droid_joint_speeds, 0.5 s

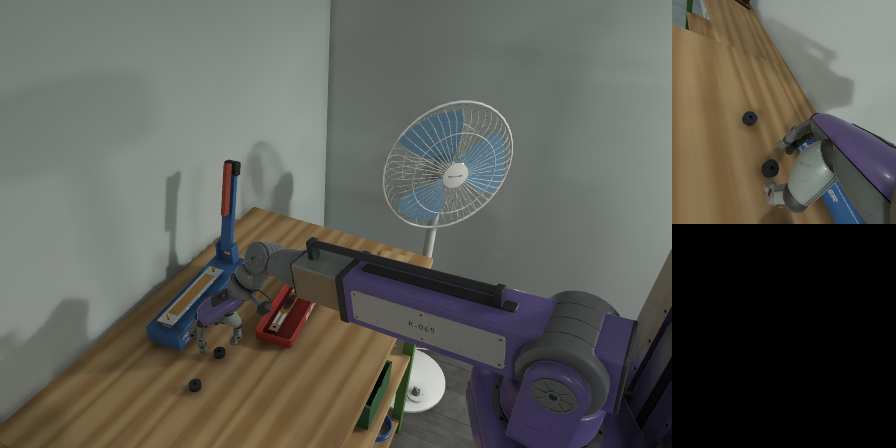R joints 31 80 88 33 -57 -61, 651 -240 43, 0 -1 -100, 95 30 0, 48, tips 15 16 122, 23 79 123, 7 79 123, -9 32 79, -18 32 70. Torso joints 646. Base. Camera 385 493 860, 3 -83 -56, -100 -6 4

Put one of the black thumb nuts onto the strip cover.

[0.00, 0.00, 0.002, 0.00, 0.00, 0.00, 0.48, 0.000, 0.000, 0.000, 0.000, 0.000, 0.000, 0.000, 0.000, 0.000, 0.000, 0.000, 0.000, 0.000, 0.000, 0.000, 0.000, 0.000, 0.000, 0.000]
